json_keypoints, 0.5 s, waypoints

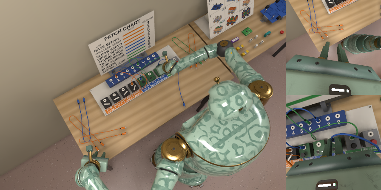R 556 -66 83, 58 0 -82, 0 -100 0, 11. L 244 514 279, 38 -32 -87, -65 -76 0, 26. Base. Camera 35 424 1412, 29 -21 -93, -55 -83 1
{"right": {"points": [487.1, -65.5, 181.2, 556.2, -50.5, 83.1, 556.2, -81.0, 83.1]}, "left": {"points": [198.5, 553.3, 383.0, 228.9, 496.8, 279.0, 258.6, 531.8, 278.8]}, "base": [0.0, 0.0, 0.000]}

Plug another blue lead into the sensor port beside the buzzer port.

{"right": {"points": [485.8, -65.0, 165.2, 554.9, -55.2, 67.1, 554.9, -75.2, 67.1]}, "left": {"points": [198.4, 553.1, 383.1, 228.7, 496.7, 279.1, 258.5, 531.7, 279.0]}, "base": [0.1, 0.0, 0.000]}
